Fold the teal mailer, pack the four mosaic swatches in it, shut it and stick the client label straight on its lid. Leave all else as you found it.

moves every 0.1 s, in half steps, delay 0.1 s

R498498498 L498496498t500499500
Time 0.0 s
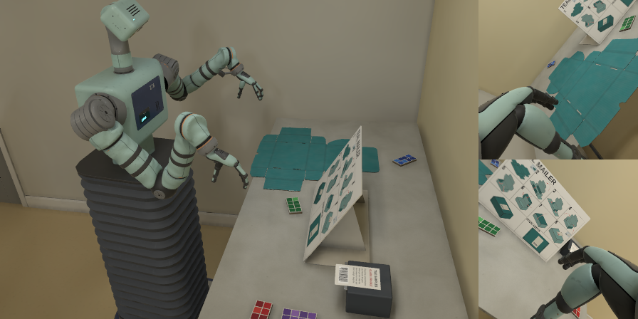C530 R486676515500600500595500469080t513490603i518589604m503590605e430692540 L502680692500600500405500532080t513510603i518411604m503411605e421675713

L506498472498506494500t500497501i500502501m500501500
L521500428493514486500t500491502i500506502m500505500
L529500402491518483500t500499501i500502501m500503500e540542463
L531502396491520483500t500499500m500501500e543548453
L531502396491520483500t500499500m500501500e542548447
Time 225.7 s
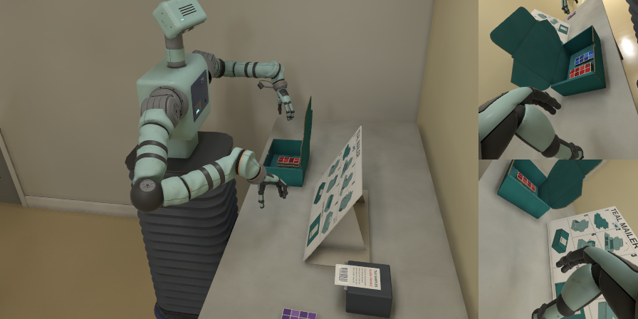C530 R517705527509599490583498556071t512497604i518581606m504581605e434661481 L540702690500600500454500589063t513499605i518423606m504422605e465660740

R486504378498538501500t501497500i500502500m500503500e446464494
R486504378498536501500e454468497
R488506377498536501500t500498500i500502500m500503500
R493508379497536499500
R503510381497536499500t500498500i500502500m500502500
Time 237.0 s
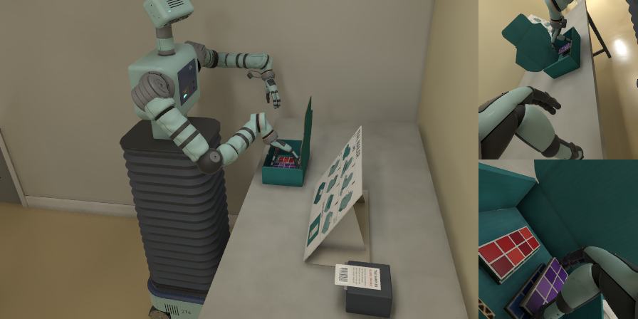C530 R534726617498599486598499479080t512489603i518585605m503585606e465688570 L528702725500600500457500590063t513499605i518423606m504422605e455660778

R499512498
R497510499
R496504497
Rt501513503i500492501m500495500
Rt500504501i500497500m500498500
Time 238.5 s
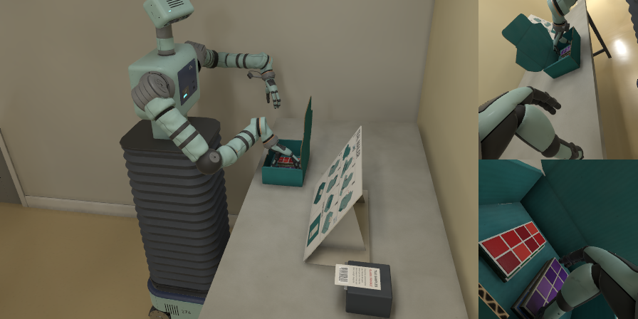C530 R534729617499599486598499479080t512484601i518591603m503594603e464689570 L528703725500600500457500590063t513499605i518423606m504422605e455660778

hold
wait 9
R496496497
hold
hold
R497456499
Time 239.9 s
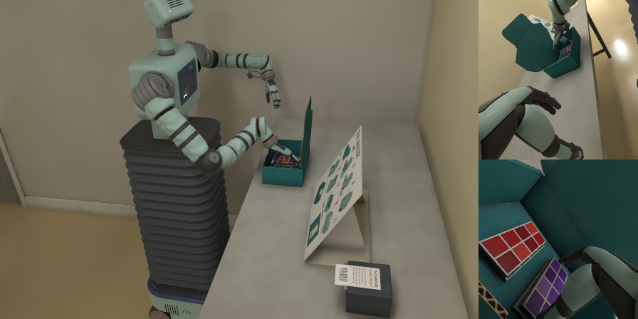C530 R534729617499599486598499479080t512485601i518591603m503595603e464689569 L528703725500600500457500590063t513499605i518423606m504422605e455660778

R499416498500498500500e512490501
R496412497502490499500e515484490
R495424496504480498500t500501500m500499500
R495444491505466497500
R493460490507452496500i500502499m500498501
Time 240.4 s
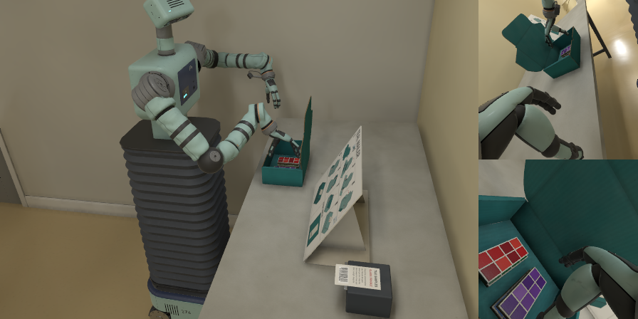C530 R534711617501599488599498487080t512485601i518591603m503595603e466686567 L528703725500600500457500590063t513499605i518423606m504422605e455660778

R493468490511444494500t500501500m500499501
R493472490512442493500t500501501i500501499m500499501
R492474489512440493500i500503499
R492474489511440494500t500501501i500501499m500498501
R493476490512440496500
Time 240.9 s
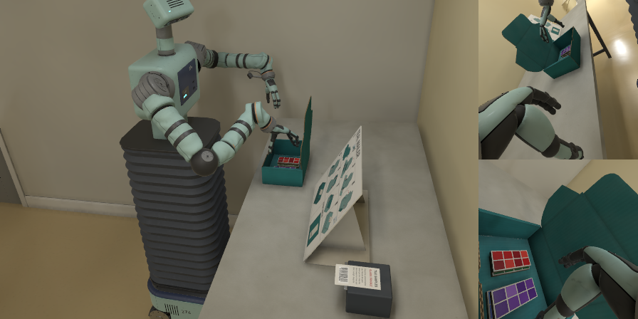C530 R533703615510600499592491538080t512486602i518590604m503593604e463677549 L528702725500600500457500590063t513499605i518423606m504422605e455660778

R493476490513440495500t500502501i500499500m500498501
R493474488513440495500
R493474488513442495500t500502501i500499501m500499501
R496472488512444493500t500505501m500499500 L498496496
R499472489513450491500t500501501 L498494492500502500500
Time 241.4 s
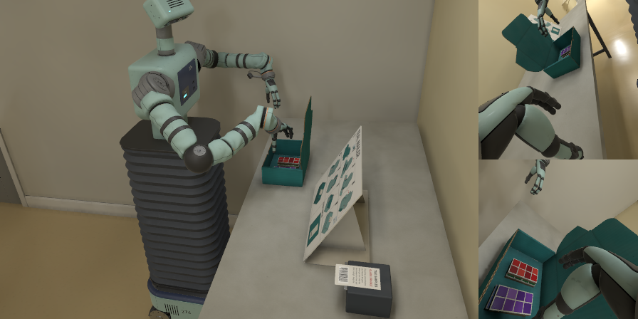C530 R531696613510598515557482580080t512488603i518590604m503591605e461668538 L528703725500600500457500590063t513499605i518423606m504422605e455660778

R503468494518470483500m500499500 L500490482497506499500
R510464497522494477500 L501486468495510498500
R515462499525518471500 L501482454492514498500
R518460500530534466500i500499500e452554507 L503480446492516498500
R519458501530538464500e449564520 L504478444492518498500
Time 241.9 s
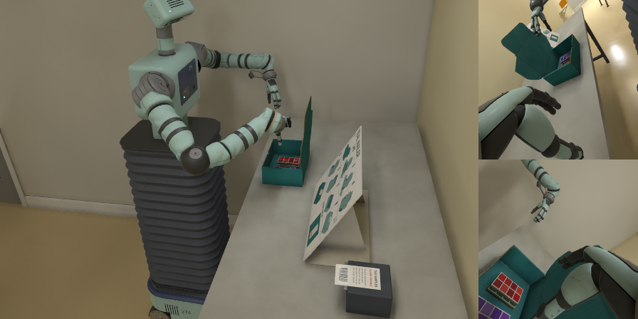C530 R534687613525591534536459584080t513490603i518589604m503589605e457671538 L529700718501600496464504593063t513499605i518423606m504422605e459660777

R521458505530540464500e455570535 L503476442489518497500
R523458506531540465500e457580556 L505476441489518497500
R522458507532540463500t500501500m500499500e461590584 L506478443490518498500i500499500
R522458507532540463500e461590611 L505478445489518497500
R521462505530538466500e468578623 L504480448491516496500
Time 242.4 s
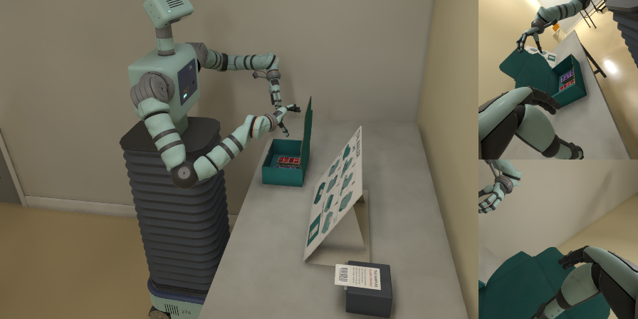C530 R542675614566564540541425552080t513490603i518588604m503589605e445691550 L531695702502599488481513597064t513499605i518422606m504422605e470664772

R511474503517526477500e480544583 L501486468495510498500
Re493516533 L499494489497504499500
hold
L496496497
hold
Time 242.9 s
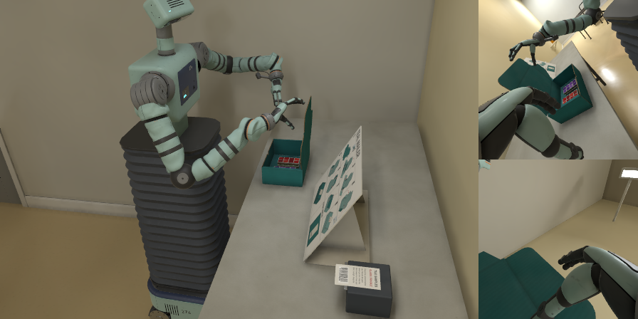C530 R545670614582547534536413534080t513490603i518588604m503588605e441701567 L532692694502598483490517598064t513499605i518422606m504422605e475666769

hold
hold
Rt500499500i500501500m500501500
hold
hold
hold
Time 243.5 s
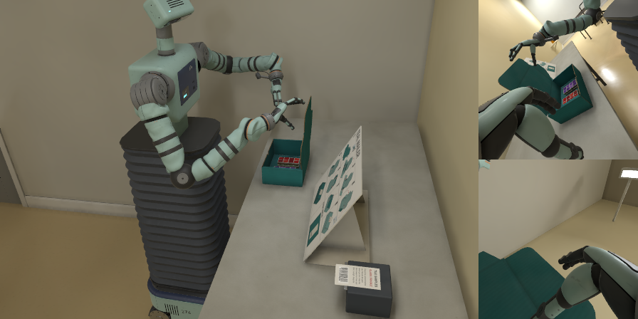C530 R545670614582547534536413534080t513490603i518589604m503589605e441701567 L531692694502598483489517598064t513499605i518422606m504422605e475666769

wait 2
R514498504i500499500
R529498512t500501500m500499500
R535498515
R534496514
R529496512
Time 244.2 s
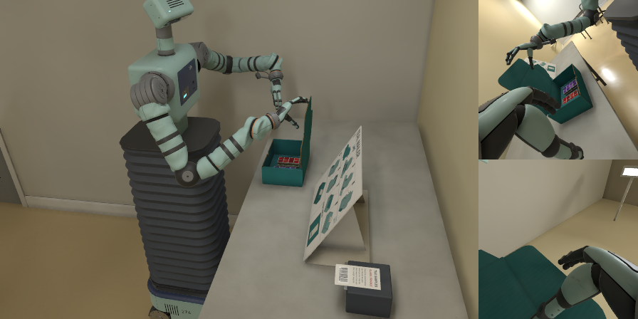C530 R551670617582547534536413534080t513490603i518588604m503589605e446700569 L531692694502598483489517598064t513499605i518422606m504422605e475666769

R523498510
R512500505
R503502501t500503501i500495501m500497500
R497502499496502505500t500503502i500494502m500498501
R496502497490500507500t500508503i500492502m500497501
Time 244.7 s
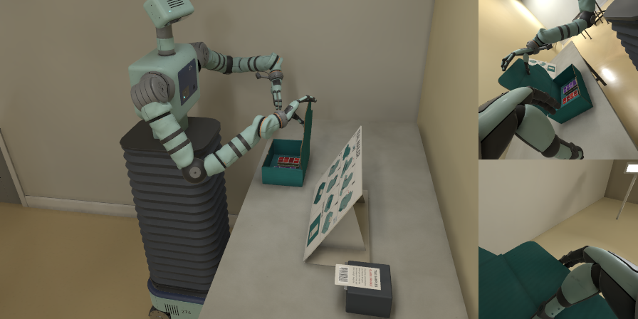C530 R557670619582547534536413534080t513491603i518587604m503588605e451698570 L531692694502598483489517598064t513499605i518422606m504422605e475666769

R493504499488496499500t500512503i500491502m500496501
R489504501486492487500t500516502i500488501m500494500
R484506499484488474500t500513502m500496500
R480510501484482465500t499511501i501489501m500496500
R481514499483480464500i501490501
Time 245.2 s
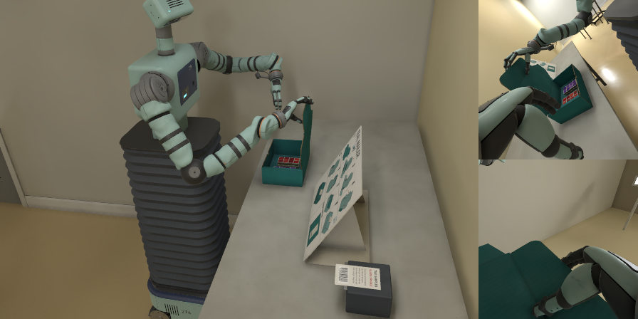C530 R555671620584544532527415545063t515504607i516580606m503581606e451694562 L531692694502598483489517598064t513499605i518422606m504422605e475666769

R483520493481482465500
R485524492478480467500t497503500i502491501
R486526494472478469500t497499499i502490501
R484530495468484478500i502490502m500501500
R483530493467492488500t499493499i502493501m500502499
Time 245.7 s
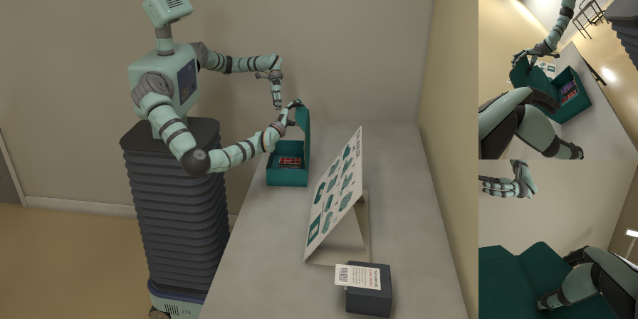C530 R550674620588522542490422562057t514511607i516583605m503579606e459671540 L531692694502598483489517598064t513499605i518422606m504422605e475666769

R481528494466506500500t499495500i501493502
R478528498467518511500t499488498i501502500m500502499
R478530501475524518500m500502500
R480532501485528524500t500491498i502504500m500503500
R485534501493532529500i503501501
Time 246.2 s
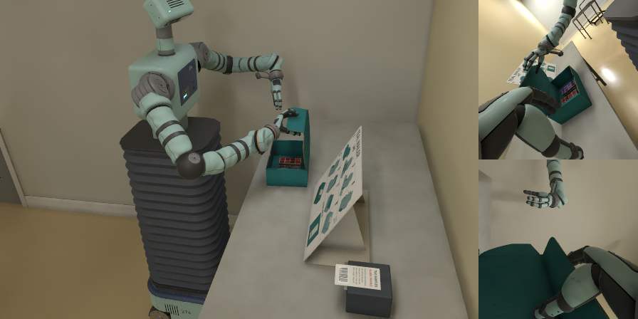C530 R545683619589535527498442581071t512500605i516585604m503582605e452677539 L531692694502598483489517598064t513499605i518422606m504422605e475666769

R491536500497532529500i503498501m500502500
R497524499499522519500i504495502
R499512498i504494502
Ri503493502
Ri503493502m501497501
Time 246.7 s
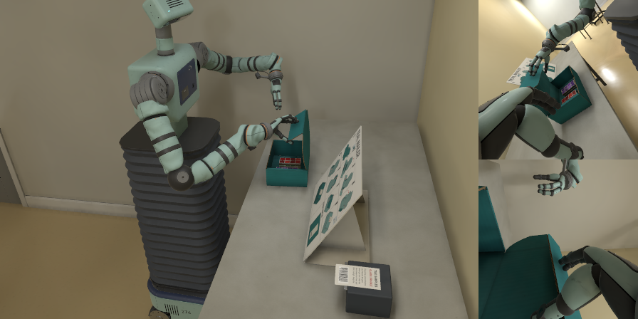C530 R542689619585552509525446580080t512495604i517588604m502586605e441696557 L531692695502598483489517598064t513499605i518422606m504422605e475666769

Ri502493502
Ri501493502m501497501
R499500498i501492501
Ri500492501m501498500
Ri500493501
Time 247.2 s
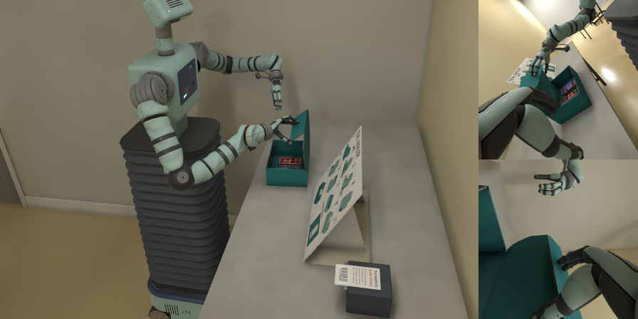C530 R543690619585552509525446580077t512495604i519585605m503585606e441697557 L531692694502598483489517598064t513499605i518422606m504422605e475666769

R490494489499500503500 L499496498
R459476470500496509500 L500494496498502501500
R438464447503490519500t500501500i499497501m500499500 L502490492496504500500
R443468431504480529500m499499500 L504486486493508499500
R457476423504474538500t500503500i499498500m499498500 L507484483493510499500
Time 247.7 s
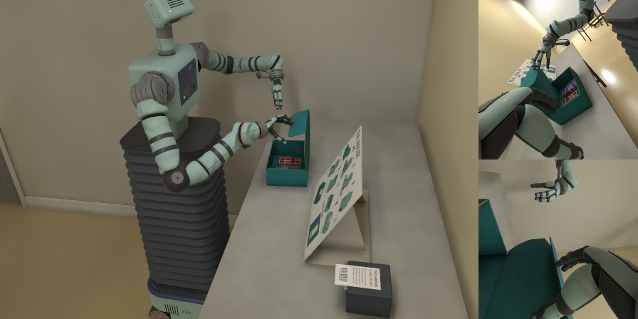C530 R535686613580558512526447581074t513495604i519581606m504583605e437692548 L532692694501598481491519598064t513499605i518422606m504422605e476666769

R474486421505474543500t500505501m500499500 L511484483493510499500
R489492420505476545500t500509501i500496500m500497500e509376432 L510484485491510500500
R492490416505474547500t500501500i500502500m500500499e506436472 L510484485488510499500
R486488414506468549500t500504500i500499500m500498500e515462490 L512482485488512499500
R491488419505466543500t500498499i500500499m500498500e533468498 L516484483493516495500
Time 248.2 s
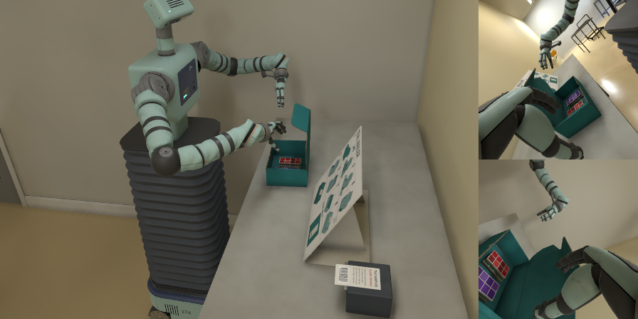C530 R527684592547583530526455585065t513502605i518578606m503581605e439659523 L535688689499596473501527596064t513499605i518422606m504422605e481668765

R503492428498464530500t500502500i500499500 L524488481496520488500
R516498444486462512500t501509500i500495500m500495500 L533492478500528479500
R529504460477462492500t500499500i500500499m500499500 L543498479505536470500
R535508472473460478500i500501499 L549504481508540464500
R540508481468458469500i500503500 L551504480511542460500
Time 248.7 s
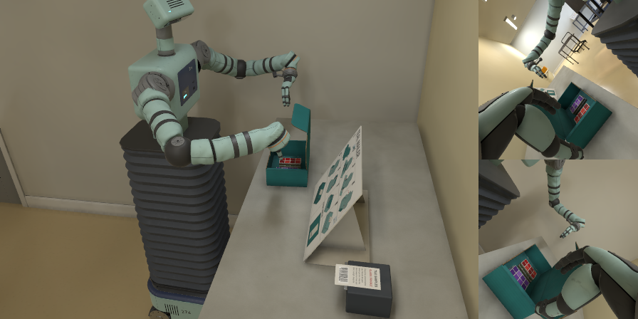C530 R529684574519592533503466594057t513506605i518575606m503577605e452653526 L544686683506595470528527592064t513499605i518422606m504422605e492668756

R542510485468458465500 L551504480512542459500
R541512483470458464500 L551506482513542457500
R541512483468458465500 L553506481513542457500
R543512482467458463500 L553506481514542459500
R532506488476470472500 L538504487511530469500
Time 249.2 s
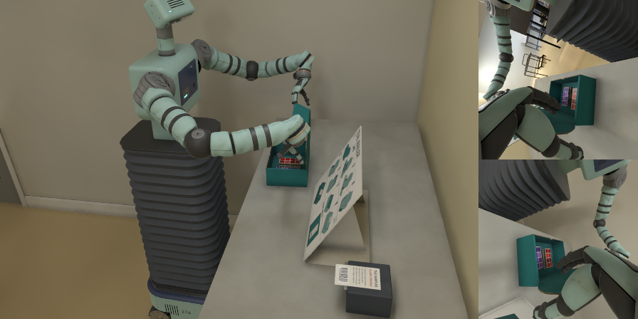C530 R542688568538591518459499591064t512501605i518578606m503578605e465652534 L560689678531591472569499573064t513499605i518422606m504422605e506666742

R512500496489488488500 L513500495503514485500
L498496501
hold
hold
hold
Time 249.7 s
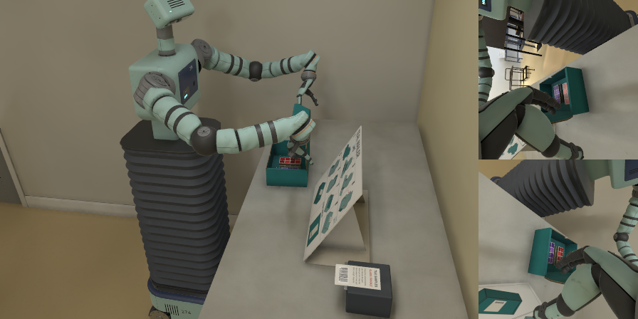C530 R546689567546587514447514584064t512501605i518578606m503578605e468651536 L566689676539587471578486561064t513499605i518422606m504422605e509665737

R500498500
R501498502
hold
hold
hold
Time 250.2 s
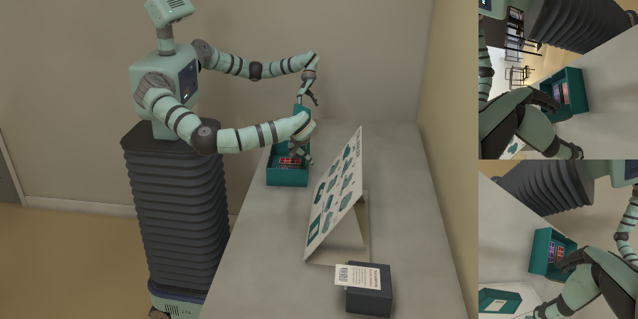C530 R547689567546587514448514584064t512501605i518578606m503578605e469651537 L566689676539587471577486562064t513499605i518422606m504422605e509665737

hold
R503498539501500497500t500502500i500498500m500497500 L490498460501500497500t500498500i500502500m500502500
R510498574500500496500t500503500i500499500m500499500 L483498425500500496500t500496500m500501500
R510498562498500496500t501512500i500493500m500496500 L487496437t501486500i500508500m500504499e508514460
R508496541t500503500i500497500m500496500 L493496461t500496500i500503500m500504500
R506496533t500503500i500493500m500495500 L495496469t500496500i500504500m500505500
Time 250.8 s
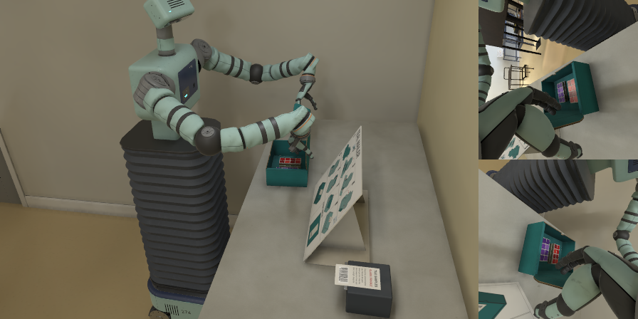C530 R548690578548587514448516584058t513505605i518576606m503576605e471653540 L564689665541587471577484562056t513494605i518425606m504424605e510667731

R506496528502500499500t500505500i500494500m500493500 L496498471t499497500i500506500m500507500
R505496522504502498500t500508500i500490500m500490500 L495498478497498499500i500510500m500510500
R501498515504504495500t500506500i500498500m500498500 L494496485494496497500t500494500i500511500m500507500
R497500511505506493500t500499500i500499500m500499500 L494498492491494496500t500491500i500505500m500505500
R494498506509508491500t500503500i500495500m500495500 L493500499490490494500t500495500i500506500m500505500
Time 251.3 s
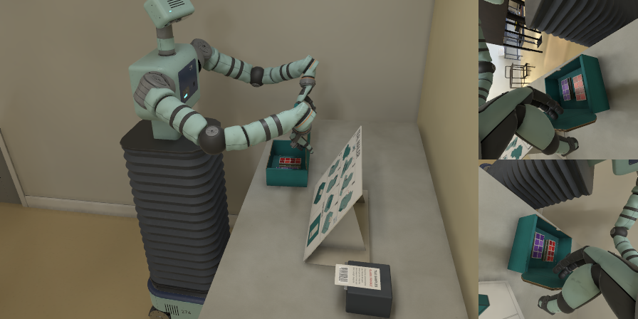C530 R551690585550586514449515585039t513514605i518565606m503566605e473654542 L563689658542585470576485563038t513487605i518437606m504435605e511669727

R490500503511510490500t500509500i500490500m500488500e475516484 L489498501487490493500t500496500i500506500m500505500
R488500504512512489500t500505499i500497499m500499499 L487500500483488493500t500499500i500506500m500505500
R485502506516512487500t501514497i500491498m500496499 L483502498480486492500t500501500i500506500m500505500
R483502507517514484500t502522493i500487496m500495498 L480504497480486492500i500506500m499500500
R483502511518514486500t503525491i499484495m500491498 L481504494480488492500t502488498i500506498m500502499
